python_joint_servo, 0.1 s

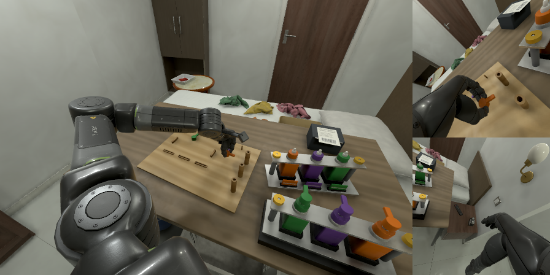R joints 15 119 15 121 108 -67 38, 363 -334 1191, 0 0 -100, 100 0 0, 96, tips 15 -12 123, 21 106 124, 4 106 125, -13 107 122, -28 104 102. L joints 87 89 -96 120 51 -62 65, 410 438 921, -1 1 -100, -93 -38 0, 15, tips 15 -31 124, 24 -61 125, 6 -62 125, -10 -41 57, -22 -42 51. Torso joints 293. Base. Head 54 37. Camera 60 71 1396, 44 64 -62, 81 -59 -3
right.servo_j([0.257, 2.082, 0.264, 2.116, 1.882, -1.163, 0.659])
right.gripper.move(0.096)
right.move_thumb(0.015, -0.012, 0.123)
right.move_index(0.021, 0.106, 0.124)
right.move_middle(0.004, 0.106, 0.125)
right.move_ring(-0.013, 0.107, 0.122)
right.move_little(-0.028, 0.104, 0.102)
left.servo_j([1.527, 1.555, -1.679, 2.102, 0.884, -1.078, 1.138])
left.gripper.move(0.015)
left.move_thumb(0.015, -0.031, 0.124)
left.move_index(0.024, -0.061, 0.125)
left.move_middle(0.006, -0.062, 0.125)
left.move_ring(-0.010, -0.041, 0.057)
left.move_little(-0.022, -0.042, 0.051)
torso.move(0.293)
base.move(0.000, 0.000, 0.000)
head.move(0.942, 0.647)

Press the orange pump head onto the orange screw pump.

left.servo_j([1.582, 1.517, -1.604, 2.080, 1.043, -1.082, 0.904])
left.gripper.move(0.000)
left.move_thumb(0.017, -0.051, 0.117)
left.move_index(0.022, -0.052, 0.122)
left.move_middle(0.005, -0.052, 0.121)
left.move_ring(-0.010, -0.043, 0.056)
left.move_little(-0.021, -0.042, 0.051)
